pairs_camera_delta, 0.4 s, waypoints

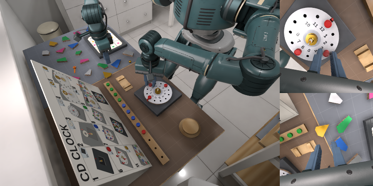R -152 -157 715, 6 58 81, -42 -73 55, 25. L 46 -43 674, 6 58 81, -96 -18 20, 21. Base. Camera 1332, -6 -58 -81

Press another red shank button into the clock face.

L: position x=-1 y=-4 z=-6 rotation rx=-0.4 ry=+0.1 rz=-0.1 | base forward=+0 left=+0 turn_left=+0.0
